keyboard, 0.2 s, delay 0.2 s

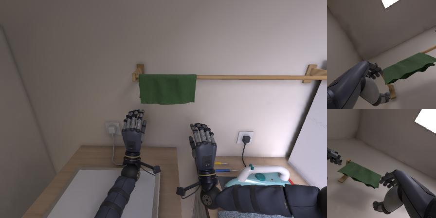R 113 330 513, -19 -24 95, 5 -97 -24, 54, tips 15 12 125, 21 81 125, 4 81 125, -13 82 122, -28 84 109. L -86 293 569, 20 -46 87, 10 89 45, 55, tips 15 -12 124, 21 -82 125, 4 -82 125, -13 -82 122, -27 -84 109. Base. Head 0 24. Camera 1406, 0 41 91, 100 0 0

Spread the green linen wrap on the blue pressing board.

R> r17 w21 i5 j1 L> r6 w6 i1 l1
